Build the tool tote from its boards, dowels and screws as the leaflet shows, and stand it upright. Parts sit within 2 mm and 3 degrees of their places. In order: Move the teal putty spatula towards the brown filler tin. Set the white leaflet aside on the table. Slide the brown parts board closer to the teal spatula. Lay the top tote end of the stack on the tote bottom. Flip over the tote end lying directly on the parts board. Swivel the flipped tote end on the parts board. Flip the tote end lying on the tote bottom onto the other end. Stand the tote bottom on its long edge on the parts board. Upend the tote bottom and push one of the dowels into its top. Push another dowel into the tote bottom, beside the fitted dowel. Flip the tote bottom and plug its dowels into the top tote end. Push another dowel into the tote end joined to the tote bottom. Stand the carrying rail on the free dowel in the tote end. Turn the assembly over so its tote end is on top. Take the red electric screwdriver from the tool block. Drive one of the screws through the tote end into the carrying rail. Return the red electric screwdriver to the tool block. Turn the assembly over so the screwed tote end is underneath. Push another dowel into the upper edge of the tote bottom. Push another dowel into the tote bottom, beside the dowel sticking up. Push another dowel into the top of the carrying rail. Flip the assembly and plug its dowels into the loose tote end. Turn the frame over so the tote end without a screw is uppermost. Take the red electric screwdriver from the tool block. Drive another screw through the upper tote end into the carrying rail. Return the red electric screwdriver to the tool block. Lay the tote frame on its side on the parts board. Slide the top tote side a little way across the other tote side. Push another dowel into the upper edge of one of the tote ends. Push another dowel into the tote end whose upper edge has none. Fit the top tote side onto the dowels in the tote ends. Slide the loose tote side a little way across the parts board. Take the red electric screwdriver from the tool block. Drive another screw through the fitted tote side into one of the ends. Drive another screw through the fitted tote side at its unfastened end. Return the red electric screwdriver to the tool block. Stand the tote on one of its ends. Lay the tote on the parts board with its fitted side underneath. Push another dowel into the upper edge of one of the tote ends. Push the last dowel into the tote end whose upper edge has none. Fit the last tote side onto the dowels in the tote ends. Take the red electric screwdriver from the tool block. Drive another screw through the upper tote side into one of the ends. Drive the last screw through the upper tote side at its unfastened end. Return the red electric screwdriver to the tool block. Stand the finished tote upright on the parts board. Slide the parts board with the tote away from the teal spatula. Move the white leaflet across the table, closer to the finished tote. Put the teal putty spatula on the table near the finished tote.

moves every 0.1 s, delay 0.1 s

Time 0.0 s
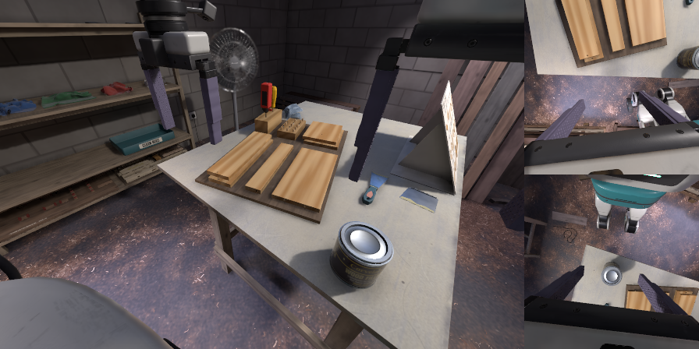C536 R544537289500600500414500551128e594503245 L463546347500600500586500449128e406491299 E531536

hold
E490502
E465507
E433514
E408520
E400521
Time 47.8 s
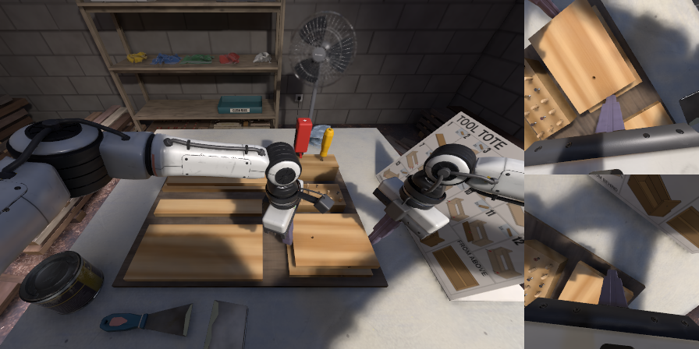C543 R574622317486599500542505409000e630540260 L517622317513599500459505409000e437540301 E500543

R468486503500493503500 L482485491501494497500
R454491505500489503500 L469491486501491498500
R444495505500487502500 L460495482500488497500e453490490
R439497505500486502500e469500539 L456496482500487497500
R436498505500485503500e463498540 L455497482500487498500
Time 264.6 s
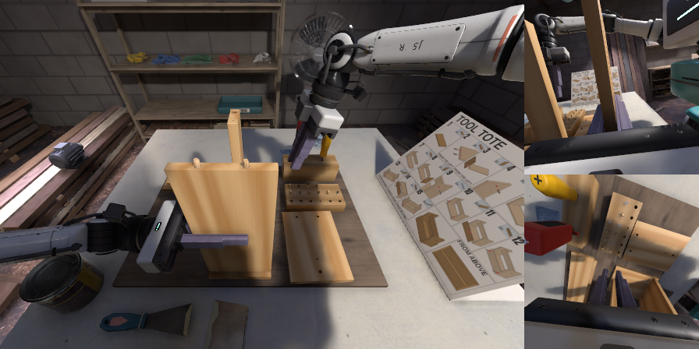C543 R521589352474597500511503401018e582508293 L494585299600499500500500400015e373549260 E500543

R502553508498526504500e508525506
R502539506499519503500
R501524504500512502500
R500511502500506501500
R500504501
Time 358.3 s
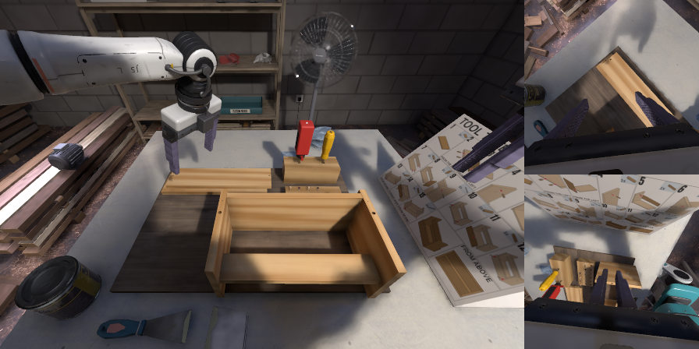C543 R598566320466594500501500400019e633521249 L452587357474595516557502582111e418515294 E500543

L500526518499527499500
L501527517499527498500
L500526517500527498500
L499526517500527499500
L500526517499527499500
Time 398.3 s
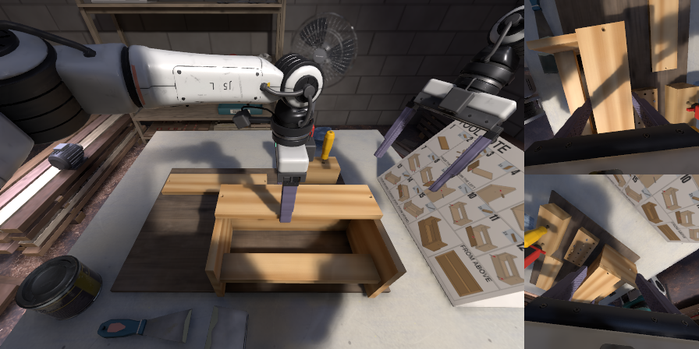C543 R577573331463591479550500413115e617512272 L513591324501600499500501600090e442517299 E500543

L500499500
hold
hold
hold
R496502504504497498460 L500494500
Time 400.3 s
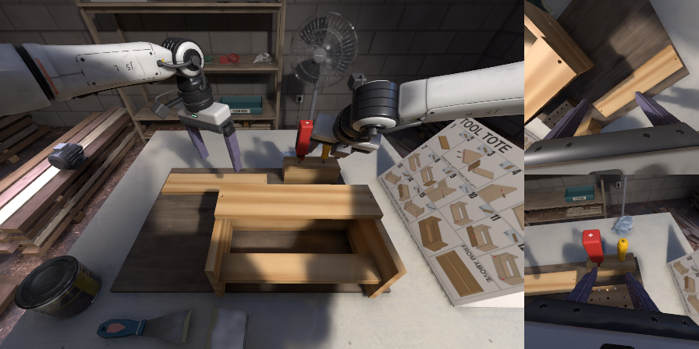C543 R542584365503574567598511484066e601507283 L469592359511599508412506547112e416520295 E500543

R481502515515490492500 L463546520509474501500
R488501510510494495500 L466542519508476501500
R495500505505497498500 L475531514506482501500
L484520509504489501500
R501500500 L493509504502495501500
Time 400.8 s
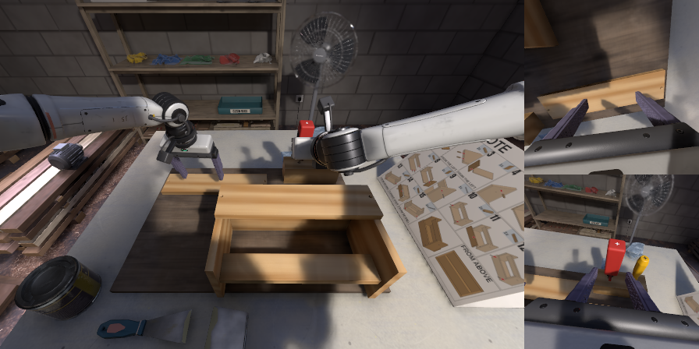C543 R533586372499556583600500501066e594512289 L450615370502597524400501504112e409529293 E500543

hold
L500500500
hold
L500500500
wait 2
R500502504 L500504500
R501505508 L500508500
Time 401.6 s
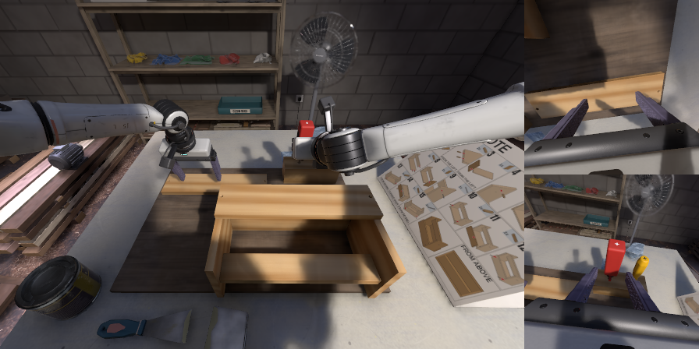C543 R533586372499556583600500501066e595512289 L448618371500597526400500500112e409530294 E500543

R500510513 L500514500
R501513518e491508507 L500518500
R500514520e489509508 L500517500
R500513520e489510508 L500513500
R501514520 L500511500
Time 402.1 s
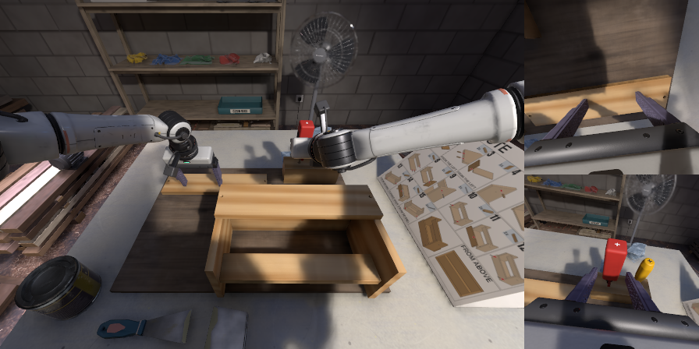C543 R533591380499556583600500501066e591516292 L448625371500597526400500500112e410533294 E500543

R500514520500500500500 L500514500
R500512516 L500517499
R499508512500500500460 L500520497
R499505507500500500460 L500520492
R500503504500500500460 L500520486
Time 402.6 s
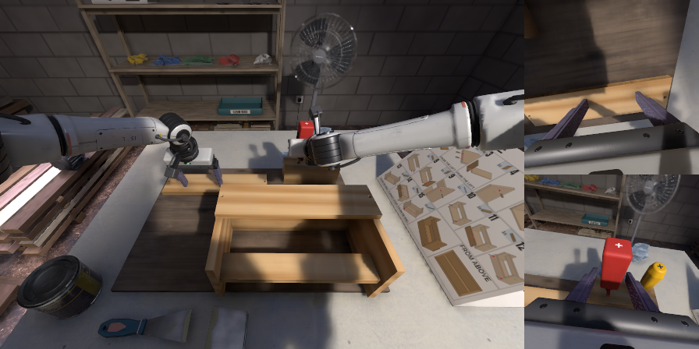C542 R533597389499556583600500501066e587522296 L448625372500596527400500500112e410534295 E500543

R500502502500500500460 L500517481
R501501501500500500460 L500512479
R501501501500500499490 L499502485
R501501501500501499490 L498491492
R501501501500501500490 L499481498
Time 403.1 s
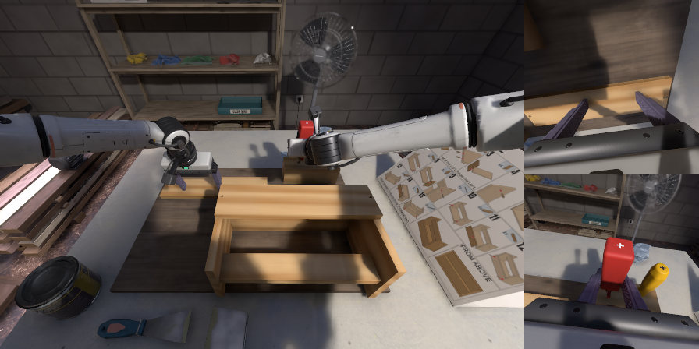C543 R533597389499556583600500501042e587522296 L449624366500596527400500500112e406532293 E500543

R501501501500500500500 L501476500
L500482500
R501501500 L500489500
L500496500
hold
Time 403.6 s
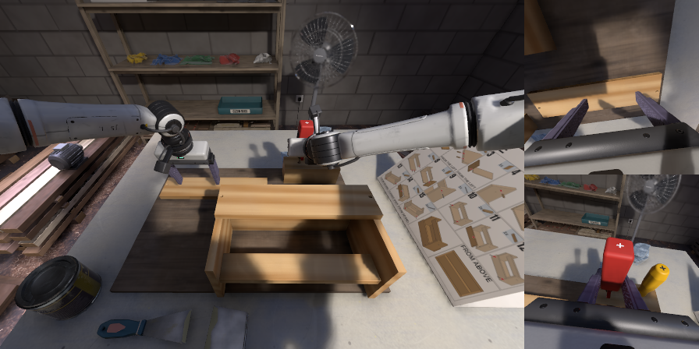C543 R533597389499556583600500501042e587522295 L448615365500597526400500500112e405527291 E500543

hold
hold
hold
hold
hold
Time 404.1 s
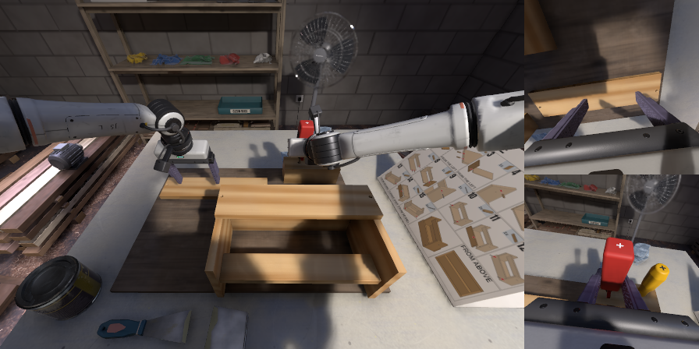C543 R533597389499556583600501501042e587522295 L448615365500597526400500500112e405527291 E500543

hold
hold
hold
hold
hold
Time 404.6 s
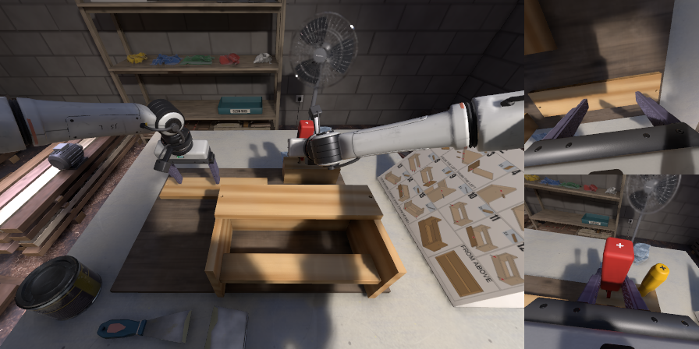C543 R533597389499556583600501501042e587522295 L448615365500597526400500500112e405527291 E500543

hold
hold
hold
hold
L496493493
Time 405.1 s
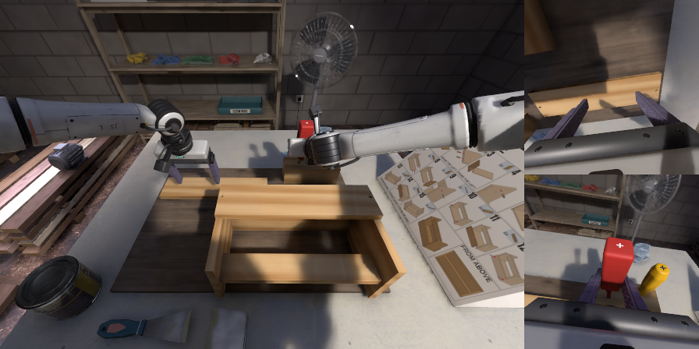C543 R533597389499556583600501501042e587522295 L448615365500597526400500500112e405527291 E500543

L491484484e485485489
L484472474
L479464465
L476460460
L476459459
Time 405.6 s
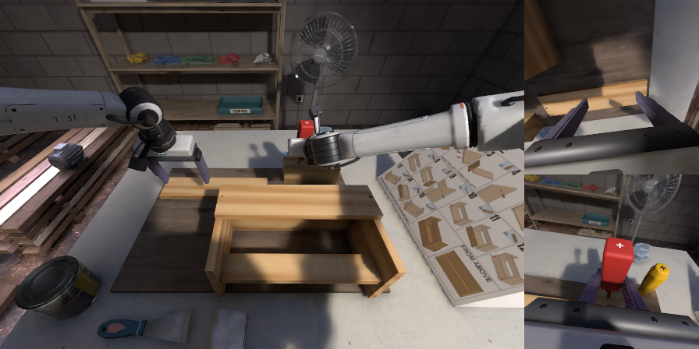C543 R533597389499556583600501501042e587522295 L442604354500596527400500500112e394519282 E500543

L477458459
L477458459
L476458459e475494459
L476459459e478497460
L477460460
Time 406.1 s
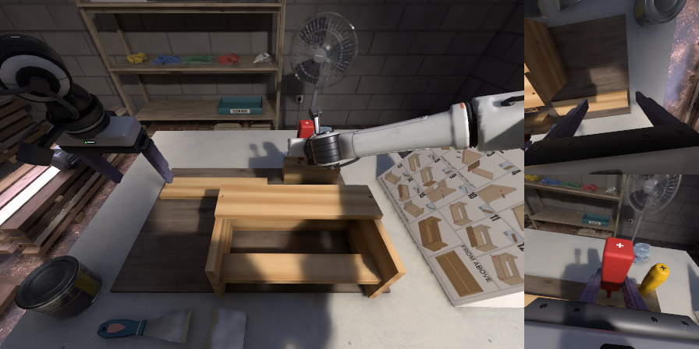C543 R533597389499556583600501501042e587522295 L429580332500596527400500500112e376514260 E500543

L478463463
L484472472
L490482483
L495492492
hold
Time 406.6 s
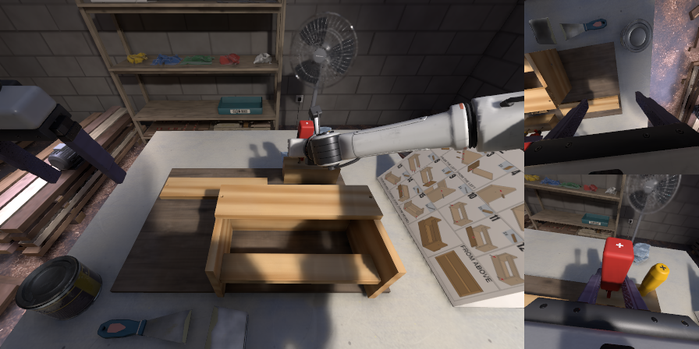C543 R533598389499556583600501501042e587522296 L419563315501596527400500500112e369517244 E500543

L500500500
hold
hold
hold
hold
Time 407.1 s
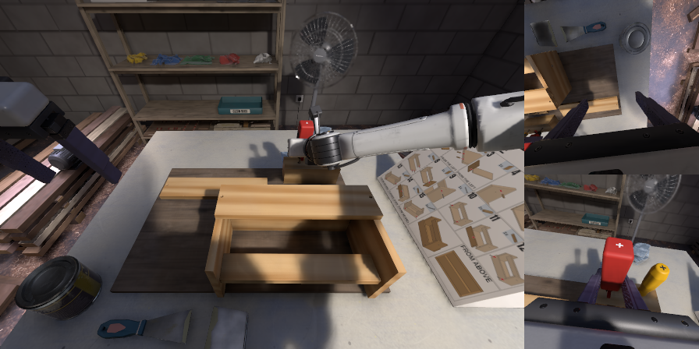C543 R533598389499556583600501501042e587522295 L419563314500597526400500500112e369517244 E500543

hold
hold
hold
hold
hold
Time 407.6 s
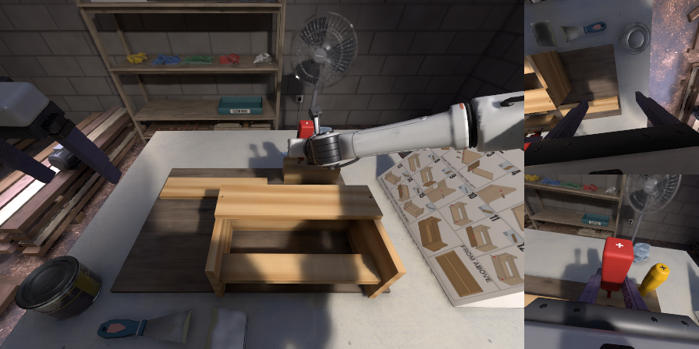C543 R533598389499556583600501501042e587522295 L419563314500597526400500500112e369517244 E500543

hold
hold
hold
hold
hold
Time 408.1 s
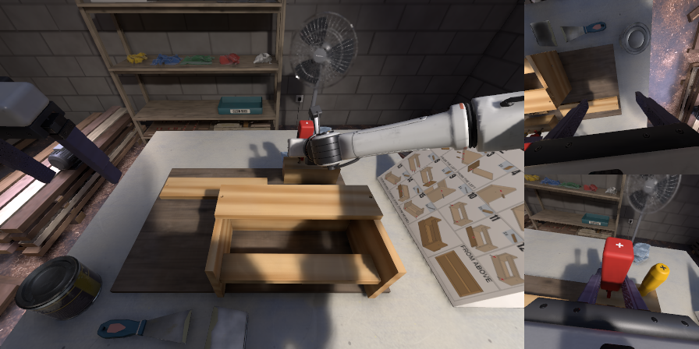C543 R533598389499556583600501501042e587522295 L419563314500597526400500500112e369517244 E500543

hold
hold
hold
hold
hold
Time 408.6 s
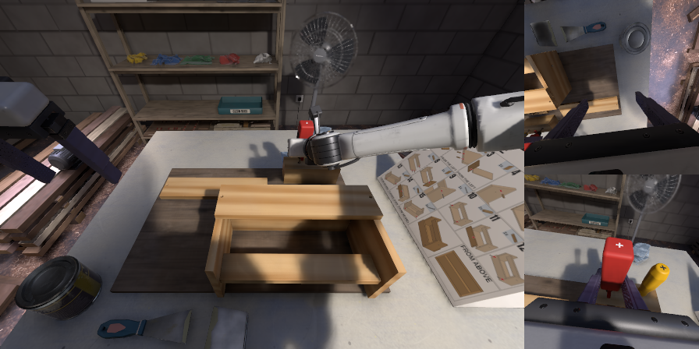C543 R533598389499556583600501501042e587522295 L419563314500597526400500500112e369517244 E500543

hold
hold
hold
hold
hold
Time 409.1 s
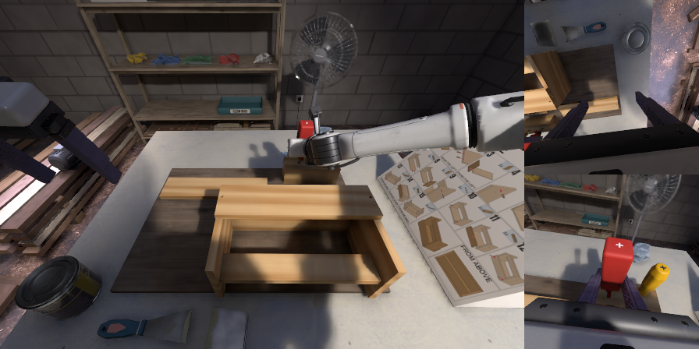C543 R533598389499556583600501501042e587522295 L419563314500597526400500500112e369517244 E500543

hold
hold
hold
hold
hold
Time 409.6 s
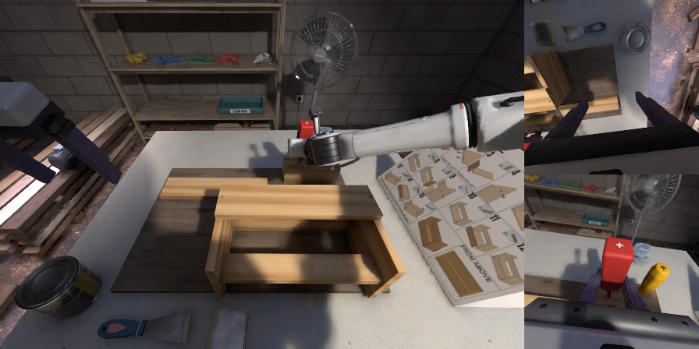C543 R533598389499556583600501501042e587522295 L419563314500597526400500500112e369517244 E500543

hold
hold
hold
hold
R501494501
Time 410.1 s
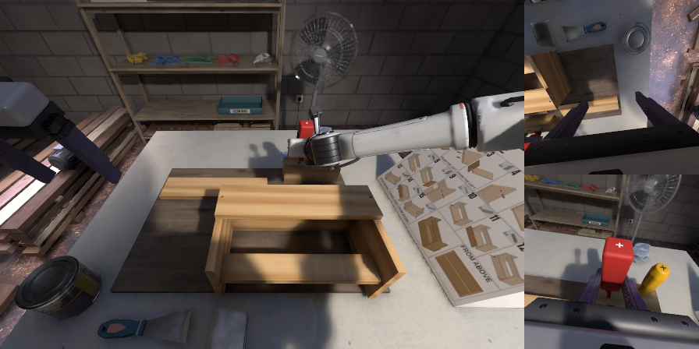C543 R533598389499556583600501501042e587522295 L419563314500597526400500500112e369517244 E500543

R501486501
R500473501e500481495
R500464500e501476493
R500462500e502477492
R500465500
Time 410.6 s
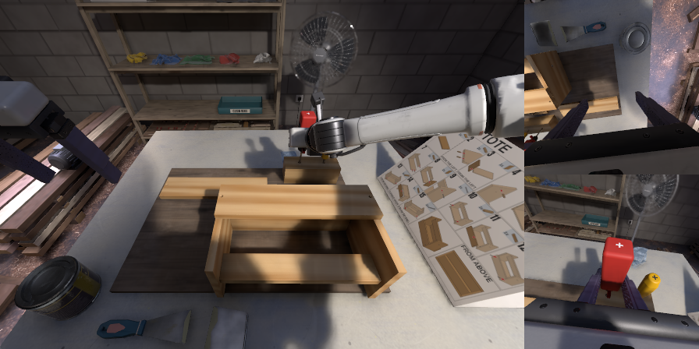C543 R534588389499556583600500501042e588516293 L419563314500597526400500500112e369517244 E500543

R499470499500499499500e506489493
R498477497498497499500e509495494
R499486494494494498500e509494494
R498492491491490497500e508490492
R497498487489487497500e509490491
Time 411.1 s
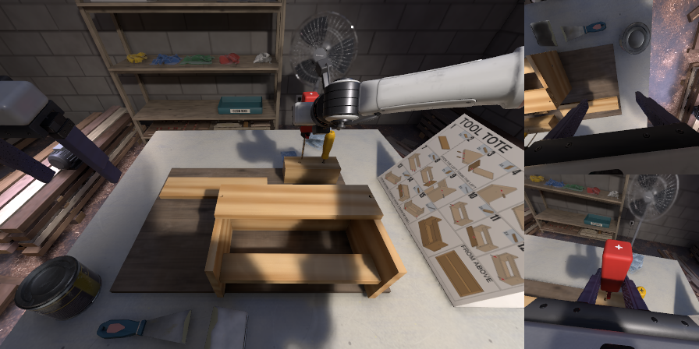C543 R534575388497560580600498505042e591509290 L419563314500597526400500500112e369517244 E500543

R497502485488485497500
R497502485489483497500
R496501485491482498500
R497502485492483499500
R497502485494483501500
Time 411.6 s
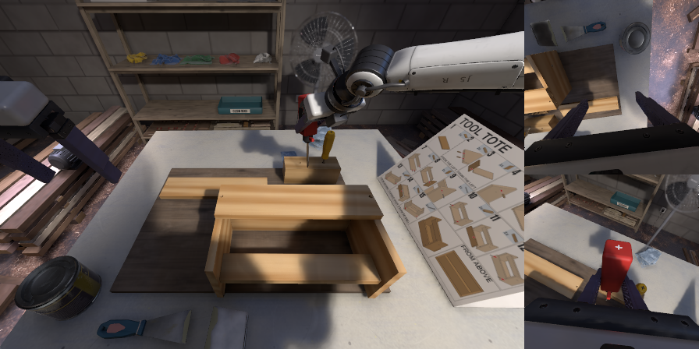C543 R532575380480576562594497535042e597508286 L419563314500597526400500500112e369517244 E500543

R496502485497483503500
R496500486499483504500
R496500486501483505500
R497499487503483506500
R497499487505484506500
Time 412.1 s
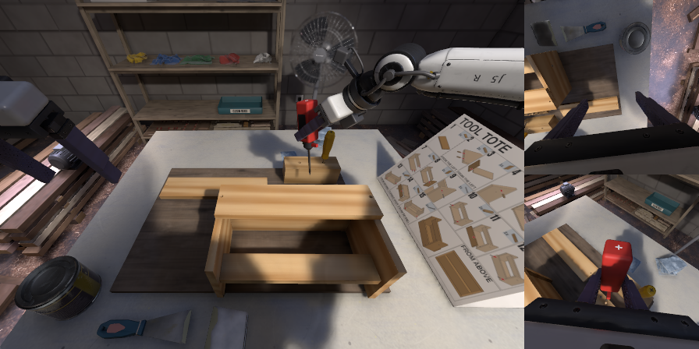C543 R530576372457577548578504563042e607516283 L419563314500597526400500500112e369517244 E500543

R497499486507485507500
R496499486509486508500
R497500487510487508500
R498504490508490506500
R498507493506492505500
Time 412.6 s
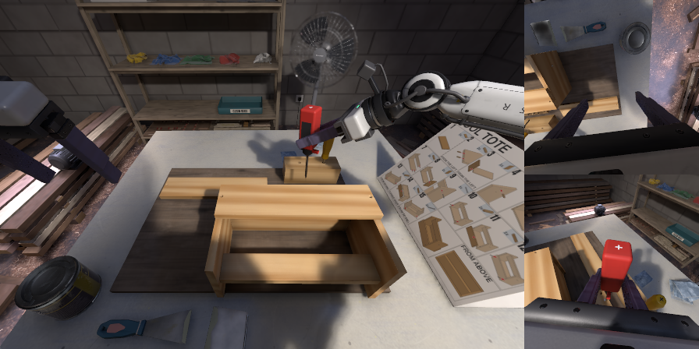C543 R528576365435563543557502582042e618529276 L419563314500597526400500500112e369517244 E500543

R498511496
R499514498501498501500
R500511499
R500507500
hold
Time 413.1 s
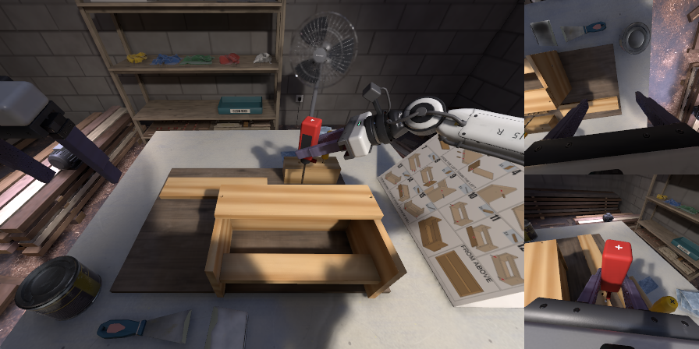C543 R527582363429557541550500587042e620536275 L419563314500597526400500500112e369517244 E500543

hold
hold
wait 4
R500501499501500501500
R500503499
R499506500501500501500
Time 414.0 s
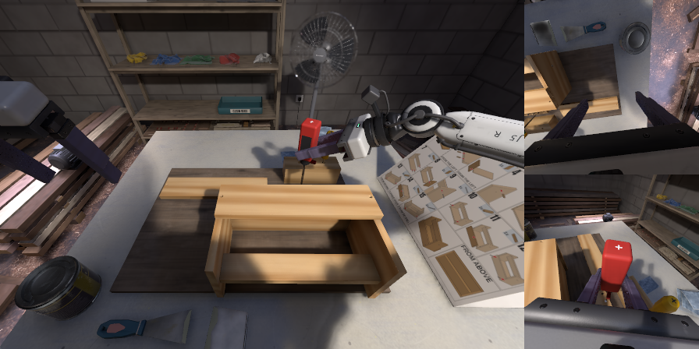C543 R527583363429557541550500587042e620537275 L419563314500597526400500500112e369517244 E500543

R499508500501500502500
R499508500
R500506500
R500506499
R500507499
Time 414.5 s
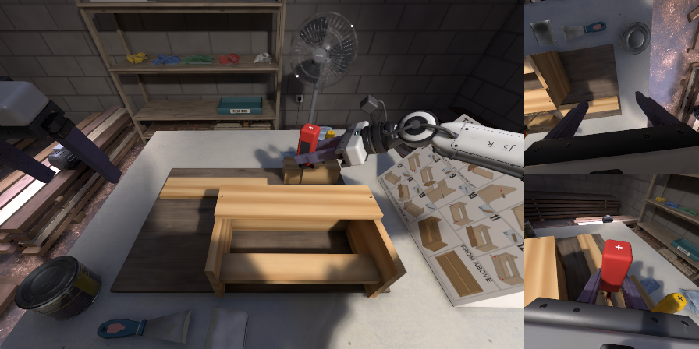C543 R527587363428555542550500587042e620539275 L419563314500597526400500500112e369517244 E500543

R500508500500500500500
R500507500
R500503500
R500498500
R500492500
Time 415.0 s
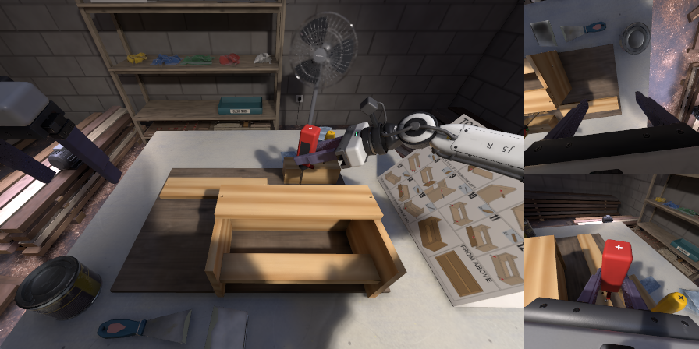C543 R527587363428555542550500587042e620540275 L419563314500597526400500500112e369517244 E500543

R499486500e501490500
R500484499
R500485499
R500486500
R500484500
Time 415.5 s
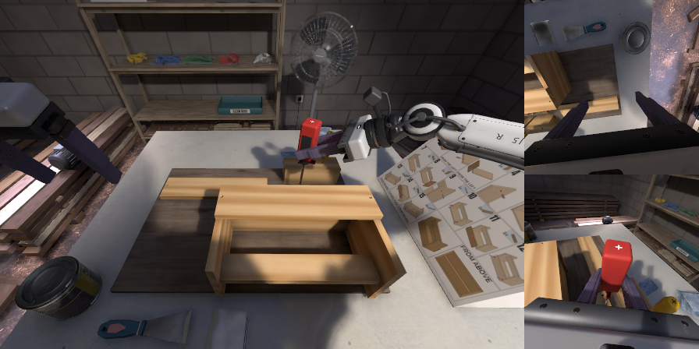C543 R527582362428555542550500587042e620536274 L419563314500597526400500500112e369517244 E500543

R500485500
R500486500
R500489500
R500493500
R500496500
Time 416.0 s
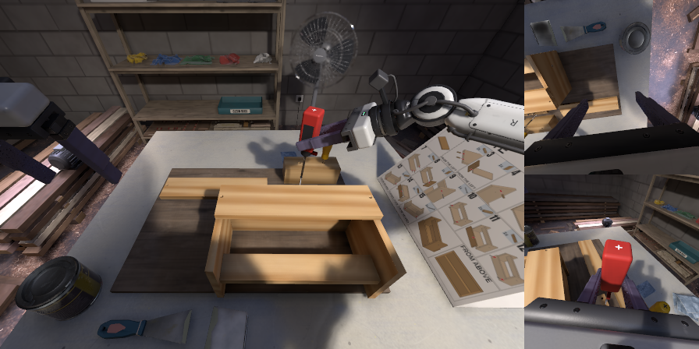C543 R527575363428555542550500587042e620534274 L419563314500597526400500500112e369517244 E500543

hold
hold
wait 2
R494493496500499500500
R488486491500497500500
R479475486500495500500
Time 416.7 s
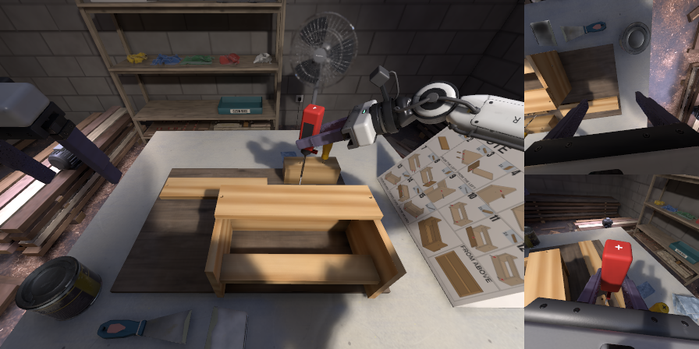C543 R526573362427555541549500587042e620533274 L419563314500597526400500500112e369517244 E500543

R473466482500493500500
R469462479500491500500
R468462478500491500500e488482509
R468464478500491500500e486480509
R467466478500491500500
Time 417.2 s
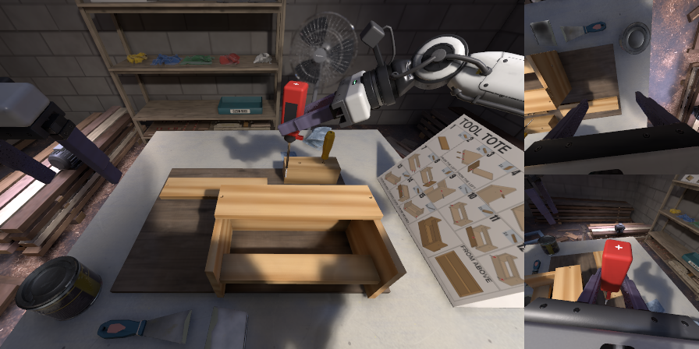C543 R511555352423556531537500593042e616525278 L419563314500597526400500500112e369517244 E500543

R465470477500491501500
R463475475500490501500
R461481473500489500500
R459486473500489500500
R459491472500489501500
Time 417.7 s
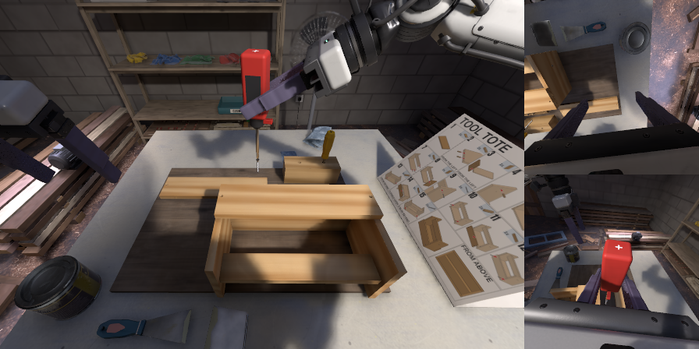C543 R491540339419556516519500598042e605517284 L419562314500597526400500500112e369517244 E500543

R461495473500489501500
R469501478500491500500
R478505485500494500500
R489510492500497501500
R496513496
